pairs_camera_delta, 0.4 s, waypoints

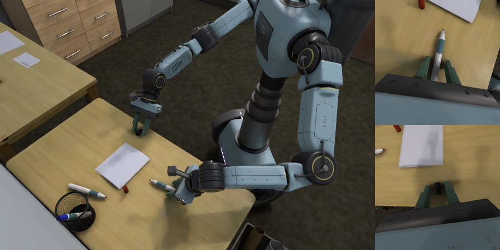R -191 22 1007, -30 93 19, -90 -34 28, 35. L -48 213 848, -54 34 77, 41 -69 60, 36. Camera 802, 2 -65 -76

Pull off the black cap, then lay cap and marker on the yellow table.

R: position x=+6 y=-28 z=-14 rotation rx=+0.4 ry=+0.1 rz=+0.1 grip=+1 | L: position x=+11 y=-17 z=-28 rotation rx=+0.0 ry=+0.0 rz=+0.1
